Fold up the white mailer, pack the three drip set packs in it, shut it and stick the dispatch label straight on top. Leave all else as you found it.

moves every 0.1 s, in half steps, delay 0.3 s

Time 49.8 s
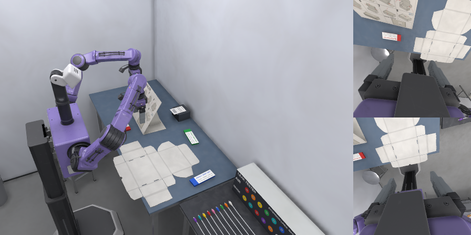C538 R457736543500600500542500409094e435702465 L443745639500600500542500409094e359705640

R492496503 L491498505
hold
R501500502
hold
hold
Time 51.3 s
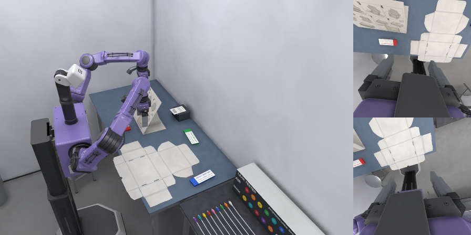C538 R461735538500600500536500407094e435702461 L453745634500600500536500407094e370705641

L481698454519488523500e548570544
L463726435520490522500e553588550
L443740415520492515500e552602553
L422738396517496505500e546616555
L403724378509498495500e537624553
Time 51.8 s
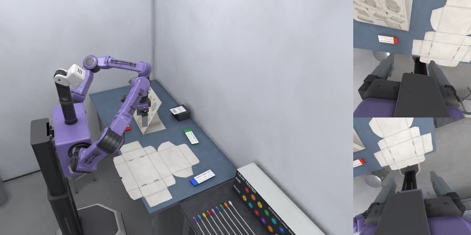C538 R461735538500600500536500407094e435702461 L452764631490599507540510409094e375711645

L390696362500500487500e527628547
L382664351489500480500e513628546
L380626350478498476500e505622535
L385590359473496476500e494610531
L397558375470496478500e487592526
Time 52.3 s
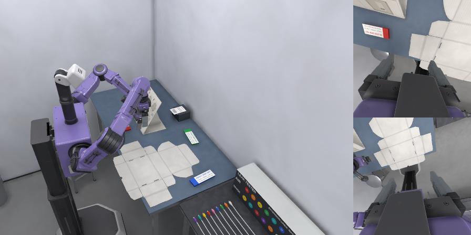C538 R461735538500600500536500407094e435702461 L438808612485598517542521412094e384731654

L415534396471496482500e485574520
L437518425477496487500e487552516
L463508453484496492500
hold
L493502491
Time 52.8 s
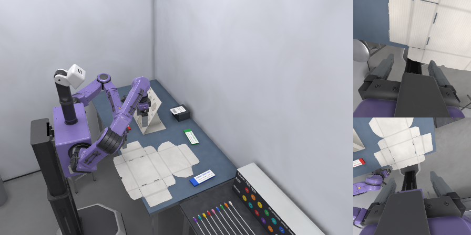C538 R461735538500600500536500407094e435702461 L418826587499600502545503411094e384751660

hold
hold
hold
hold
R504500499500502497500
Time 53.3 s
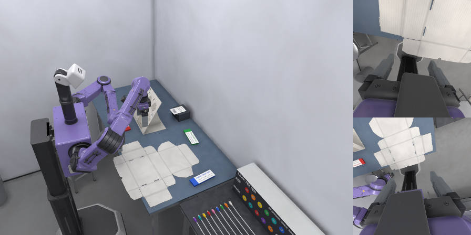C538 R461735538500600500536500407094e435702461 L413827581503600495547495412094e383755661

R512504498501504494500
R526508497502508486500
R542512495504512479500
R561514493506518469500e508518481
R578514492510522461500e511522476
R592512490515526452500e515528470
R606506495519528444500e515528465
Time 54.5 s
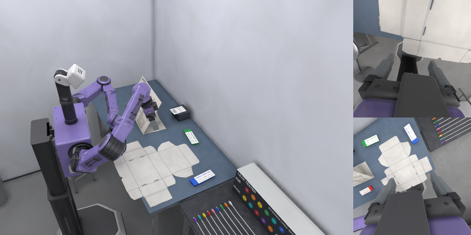C538 R480738536535594506517500401094e437707455 L413827581503600495547495412094e383755661

R600442551571506425500
R578436566578494430500
R552434578581480438500e522556467
R522440592582464445500e520554471
R489452601579450455500e520554474
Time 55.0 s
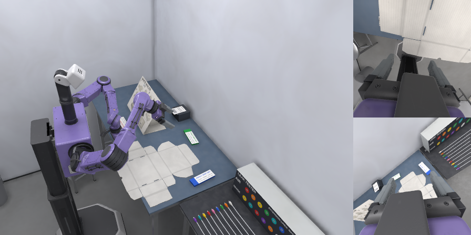C538 R503732541574563524508527404094e441715448 L413827581503600495547495412094e383755661

R452470607573434467500e520556477
R414496607563420480500e520560477
R381524600548408493500e517562476
R352558587532402505500e514562476
R330590569514398514500e510562474
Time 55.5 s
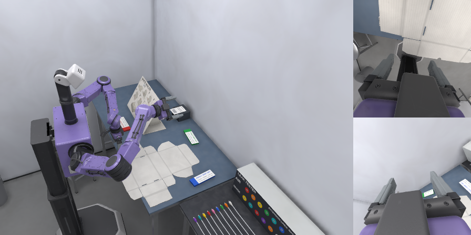C538 R508722557579514560540562433094e445724443 L413827581503600495547495412094e383755661

R315624547496398524500
R310656521475400530500e504558476
R313684493458408534500e501558476
R326706465439418536500e499552480
R346724436424432533500e495550478
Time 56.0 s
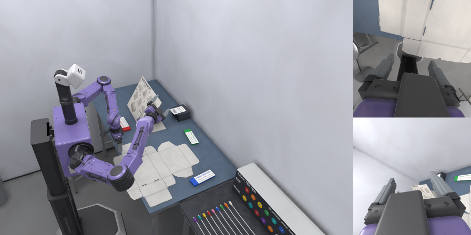C538 R483732573532497595565574480094e447735439 L413827581503600495547495412094e383755661

R368728411413446529500e493546478
R393726388405460522500e490542477
R421718371400474516500e489540480
R446704362398486507500e489534480
R472684356402496499500e489532483
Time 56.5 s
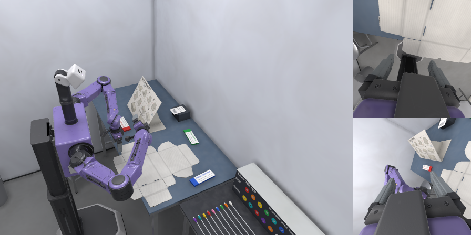C538 R451767568479531593555582485094e447745434 L413827581502600495547495412094e383755661

R493662357406506491500e490530485
R511640360414512485500e490526487
R522616367421516478500e490522487
R531594378432520475500e488518489
R535574390440520473500e490516490
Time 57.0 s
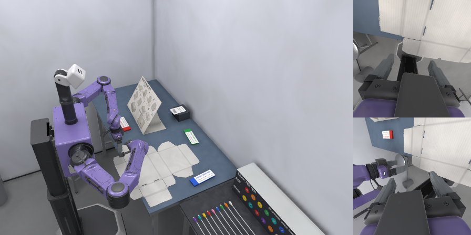C538 R441804543468576556554564445094e444752430 L413827581503600495547495412094e383755661

R536558404449520474500e493514495
R535544419457518475500e495512497
R530530435467516478500e495508497
R525520452475512482500e498508497
R518512468483508485500
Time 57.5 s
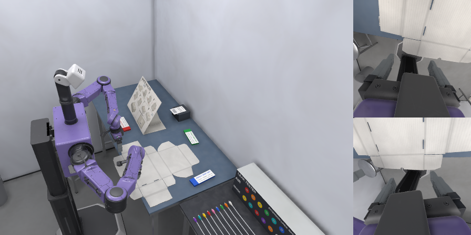C538 R445822521485596521552526419094e442756427 L413827581502600495547495412094e383755661

R511508481
R505504491
hold
hold
hold
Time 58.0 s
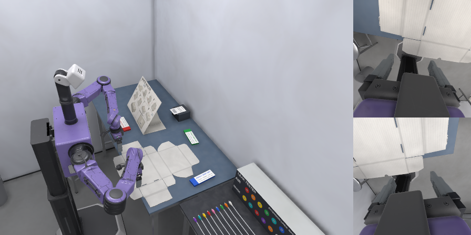C538 R450827512497600506547507412094e441758426 L413827581503600495547495412094e383755661

R500536500498502501500 L500536500
R498572501 L500572500500502500500
R497606500 L499606498e512564493
R497620500 L502620499e513574490
R497624500 L500624497e511576488
R496620501 L500622497e510574484
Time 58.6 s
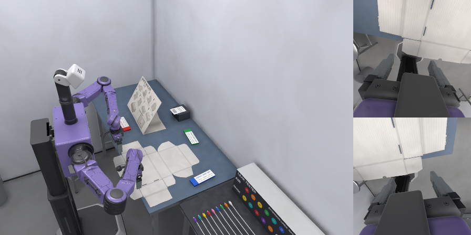C538 R450830511498600505546505412094e442759427 L413830581502600495547495412094e383756660

R496602501 L499602496
R495578504 L499578496
R497548505 L502548496
R497526505 L503524495
R493510513 L507510487
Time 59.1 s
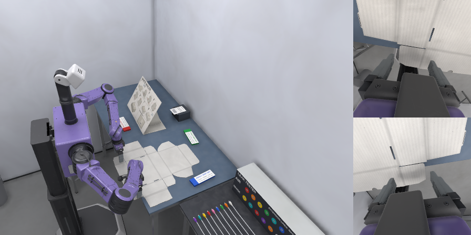C538 R450852512497600504546505411094e446765432 L414852581502600495546495411094e386770658

R489502519 L509500480
R491494517 L509496483
R493488513 L507488487
R494478512 L507480489
R492470512 L507470489
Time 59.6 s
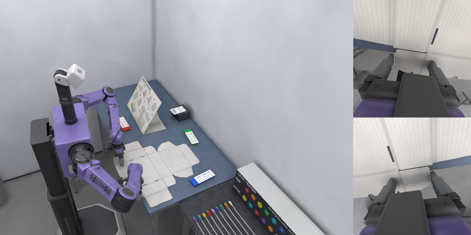C538 R449858513497600504546505411094e449767435 L414858579503600495546495411093e388773656

R491464515 L507464487
R488464517e498494497 L508462484e506488498
R488464520 L511464481
R486466521 L511466478
R486468524 L513468477
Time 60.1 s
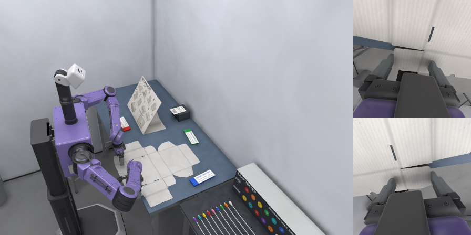C538 R449855514498600503546503411094e449766436 L415855578502600497546497411094e390771655

R486472524 L513470474
R488482520 L511478478
R492490516
R496498511
hold
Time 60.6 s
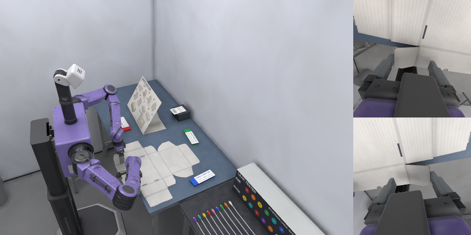C538 R447848516499600502546502411094e450764436 L416848576501600498546497411094e392768654

hold
hold
hold
R509504483517500509500 L492504519483500491500
R518510462532500518500 L483510537466500483500
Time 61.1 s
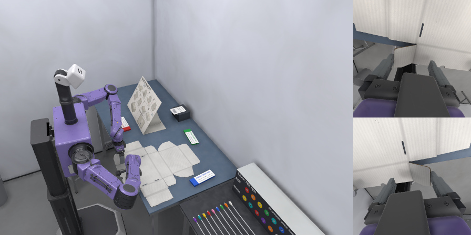C538 R446847518498600503546504411094e451764437 L417847574502600496546496411094e393767653

R523518456546502525500 L478518546453500476500
R518524462551502526500 L477524536449500471500
R507522487545502521500 L490522513457500475500
R499516506534500514500 L504516492468500482500e423522518
R495496519522500508500 L514494479480500488500
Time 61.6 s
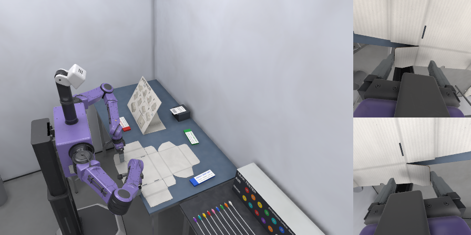C538 R448848514490598515546517413094e443764428 L415848578507598484546483413094e381769661

R490472526512500506500 L517472473487500493500
R483452534 L519452467
R477440544504500502497 L522440457496500498497
R470444555 L527444448
R471452559 L532452441
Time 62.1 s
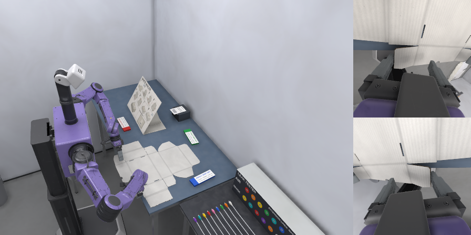C538 R448850514481591536542540419094e435764422 L415850578518592464542460419094e364772666

R469470558500500500497e538504531 L532468441
R471484556 L529484444
R470502552500500500497 L526502449
R473516550 L523518451499500498497
R475532543501500502497 L522534457e545532469
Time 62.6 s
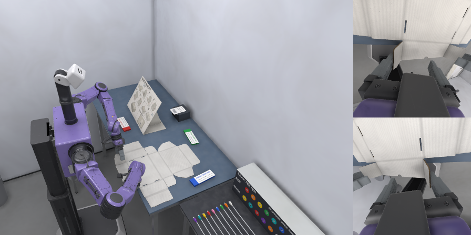C538 R444840523480591537542542419088e439763425 L420840569519591463542458419094e375770663

R480544536 L520544464499500498497e535538470
R486554527501500502497 L516552472
R489556522 L511556478500500500497
R491554515502500499497 L506554485
R495546509e508526517 L503548490500500500497
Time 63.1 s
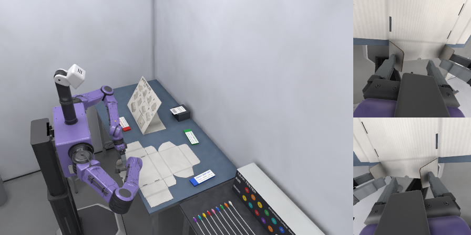C538 R439843532480591537542542419082e447765433 L424843560519591463542458419085e386774657

R497532505500500500497 L501534494
R500514500 L500516500500500500497
R506484488500500500497 L494484512
R514460473497500500500 L487458526501500502497
R522446457485500491497 L477446544515500506500e487452523
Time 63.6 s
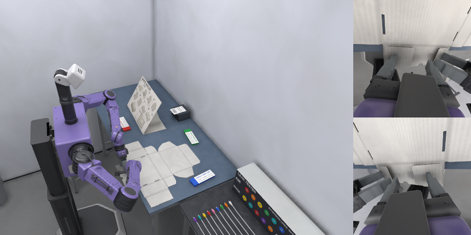C538 R437852535481591537542542419073e450769438 L426852557519591463541458419079e389779654

R528446442469500481500 L466446557532500515497e510440510
R522466431454500471497 L456468561550498521500e543444484
R521488427445500467500 L452488559558498525497
R519510437449502469497 L457510549556498525500
R516522449459502474500 L466522540545500521497
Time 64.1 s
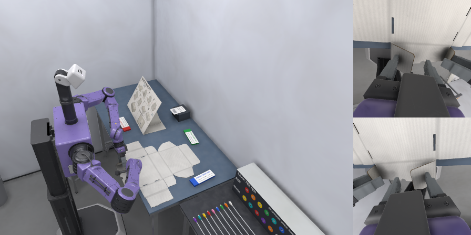C538 R440847530483593532543536417067e448766434 L423847562517593468543464417069e387774656

R508522468473502483497 L477520526530500512500
R503514482 L487514516516500508497
R501506492493500495497
R500502497 L500502503503500500497
R500500500499498498497 L500500500
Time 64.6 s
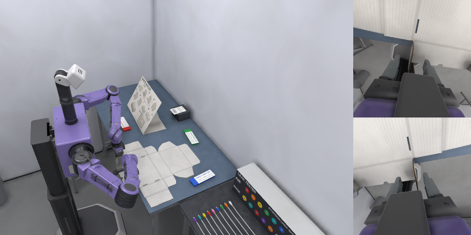C538 R443847519501600504546503411058e452763439 L416847571504600498546496411063e397767650

L500500500500500500497
R500500500500500500497
L500500500500500500497
R500500500500500500497
L500500500500500500497
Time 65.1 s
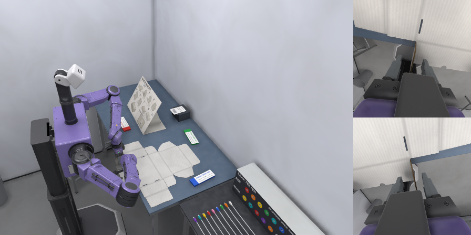C538 R443848518503600501546500411052e453763440 L415848572503600501546500411054e399766649

R500500500500500500497
L500500500500500500497
R500500500500500500497
L500500500500500500497
R500500500500500500497
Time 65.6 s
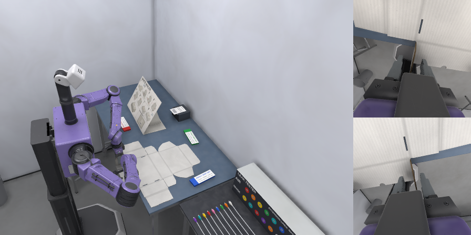C538 R443848518503600501546500411043e453763440 L415848572503600501546500411048e399766649

L500500500500500500497
R500500500500500500497
L500500500500500500497
R500500500500500500497
L499500498500500500497
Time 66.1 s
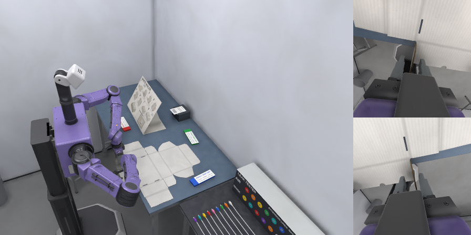C538 R443848518503600501546500411037e453763440 L415848572503600501546500411039e399766649

R500500500500500500497
L500500500500500500497
R500500500500500500497
L500500500500500500497
R498500501500500500497
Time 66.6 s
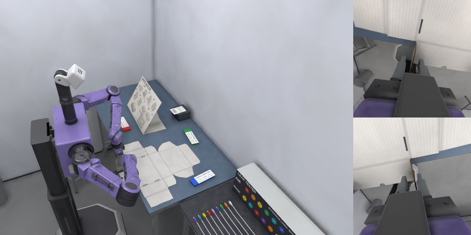C538 R443848518503600501546500411028e453763440 L415848572503600501546500411033e399766649

L500498500500500500497
R500500500500500500497
L500500500500500500497
R499500498500500500497 L498500501
L498500501500500500497
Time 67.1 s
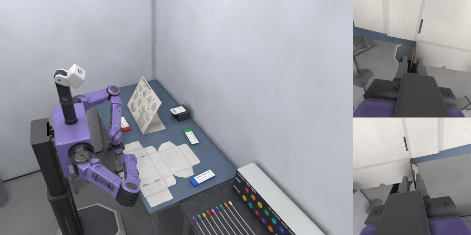C538 R443848518503600501546500411022e453763440 L415848572503600501546500411024e399766649

R500500500500500500497
L500500500500500500497
R500500500500500500497
L500500500500500500497
R500500500500500500497
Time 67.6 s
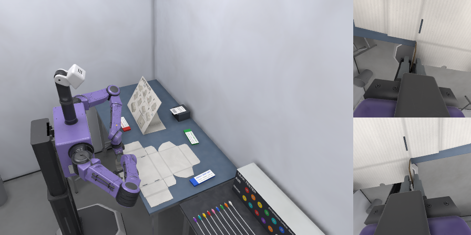C538 R443848518503600501546500411013e453763440 L415848572503600501546500411018e399766649

L500500500500500500497
hold
L500500500500500500497
hold
R500498500498500501500 L500500500500500503500
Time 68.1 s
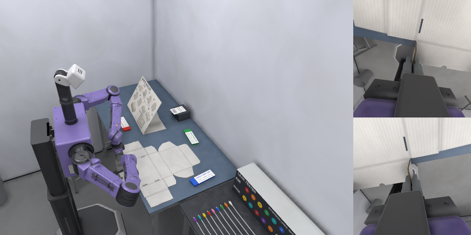C538 R443848518503600501546500411007e453763440 L415848572503600501546500411009e399766649

R504496502494500512500 L504496502494500512500
R509492505487500526500e517494525 L509492505487500526500e484504512
R517488509478500540500e529490546 L516488510478500540500e478506517
R523484513471500554500e537490565 L523484513473500552500e480514516
R528484516467500562500e542492582 L528484516467500562500e489518506
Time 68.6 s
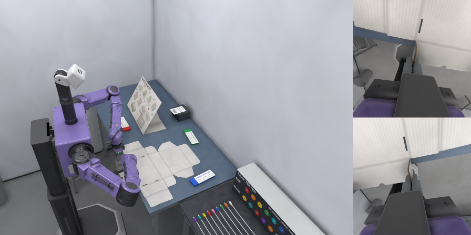C538 R443848518502600501546500411007e453763440 L415848572502600501546500411007e399766649

R532484518466502566500e544498593 L534486517466498566500e497520500
R533488519467502567500e541504603 L537488517464498567500e508526488
R535492521467502567500e537514614 L537494517464498567500e520532477
R536498523465500569500e531522626 L538498518462498568500e531540462
R539504523466500566500e524532637 L539504520464498567500e540542450
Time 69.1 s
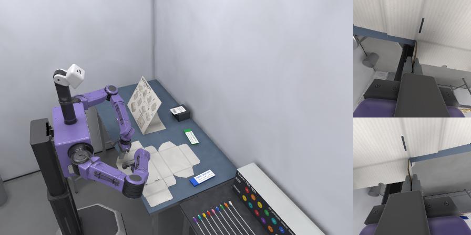C538 R447845520472595484547499411007e459761451 L419845574471595486545501411007e396767651

R543514525473500550500e515536618 L543516522473498550500e539540449
R547526527485500530500 L546528522e531536455
R547536527 L546540522494500512500e523530461
R544544523 L543546522
R539548520 L537552521
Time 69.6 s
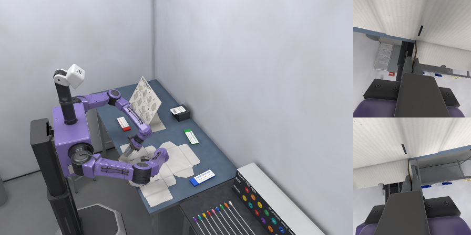C538 R453843523435568466546499411007e465764473 L426842577436569466546500411007e401773645

R534552517 L531554519
R526548510 L523552513
R517540509 L515544509
R512530506 L511532507
R507522502 L507524505
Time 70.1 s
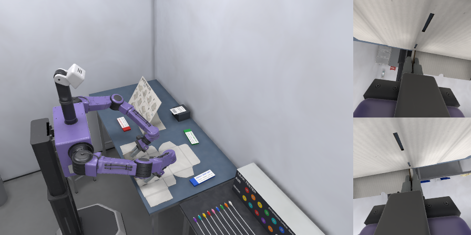C538 R462849528431563464547500411008e465770485 L434848581431563464546500411007e406778638

hold
hold
R503514500
L501516502
hold
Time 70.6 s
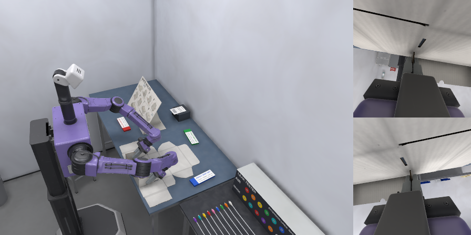C538 R464853529432564464546500411007e464774489 L436852582432564464546499411006e407780635

hold
R500504497508500478500e507482448 L497508500512500480500
R496496495519500457500 L493498498525500457500e463468563
R491486492530500438500 L486490496534500440500
R481474489536500430500 L480478491536500430500
R476468489539500428500 L474470487537500427500
R474468490539500433529e477456372 L474472487535500431529e465442549
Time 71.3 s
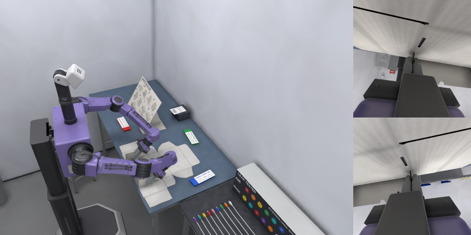C538 R464853529436569466546499411007e465772485 L437853583436569467546500411007e406778637

R482478494530500451500 L481480489526500449500
hold
R496494501 L498494497
R500492503504500492506 L502492499502502493506
R505460503511500481500 L505462503509502483500
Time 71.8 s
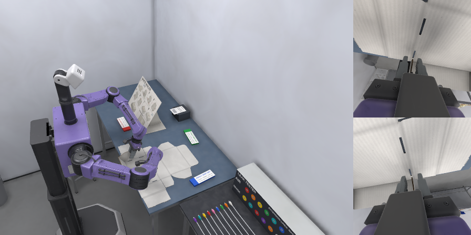C538 R461849527473595485546499411036e463762460 L433849581473595486546500411036e398768649

R515426506517500466523 L513426510517500466523e488442514
R542406505520500461500 L528406532520500461500e478432520
R568410505518500465518 L544410555518500465518e469444525
R600446510 L564446577510500477500e466472527
R622486518508500491506e506506511 L584488592504500486506e471502518
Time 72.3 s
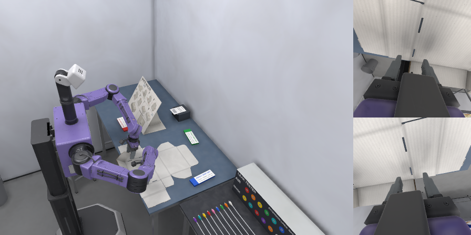C538 R461844528484598492546500411065e461759454 L433844581484598492546500411065e397763651

R629530527506500498500e517524538 L595530593498500494500e483526511
R627562534507500502505e525544554 L600562587496500495505e499544498
R621580536507500502500e526552568 L598578578495500497500e508554491
R611584537507500502500e523554574 L593582569495500497500
R581568528 L568566553
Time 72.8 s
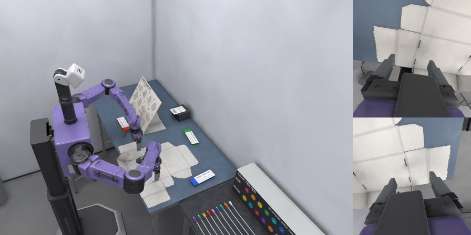C538 R478835530499600500546501411089e459755451 L444835594500600499546499411089e391758655

R549542517 L542542533498500497500
hold
hold
hold
hold
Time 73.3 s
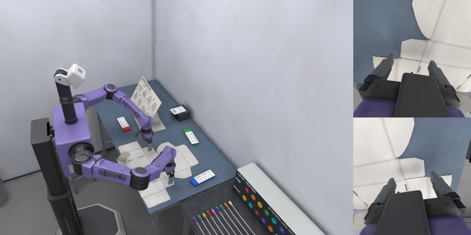C538 R497847536497600503546504411094e463763463 L460847606501600495546495411094e393766653

R498528501 L505528496
R497552500500502500500 L506550495500502500500
R496564501 L507564492
R496560501 L507558492e512530486
R495542504 L505540493e507526489
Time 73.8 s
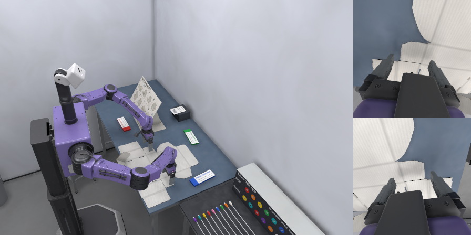C538 R497848536498600504546505411094e463764463 L461849606502600495546495411094e393767653

R495522507 L502524493
R493508513 L506508488
R488504520 L509504480
R491498520 L511500478
R492492516 L509492483
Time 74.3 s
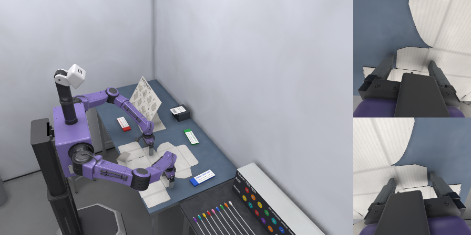C538 R497858536498600504545504411094e464768466 L462858605502600496545495411094e396771650

R496482511 L506482488
R493472513 L506472488
R490464516e499488493 L505464483
R488462517e499488493 L506462482
R488464520e500490497 L508464478
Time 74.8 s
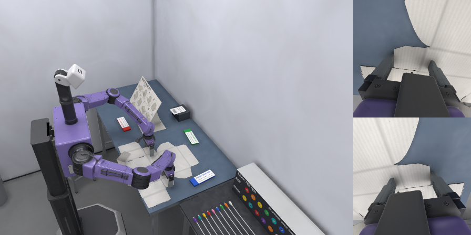C538 R496858538498600503545503411094e464768467 L463858603502600497545497411094e397771649

R487466523e501492502 L510464477
R487468526e501488502 L512466473
R486472527 L512470473
R487480523 L510480477
L508490481
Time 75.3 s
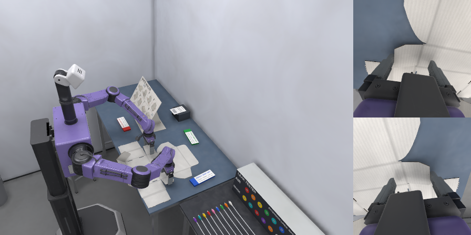C538 R495851539499600502545502411094e464765467 L463851602501600498545497411094e398768649

hold
hold
hold
hold
R506510488522500511500 L493508511478500489500
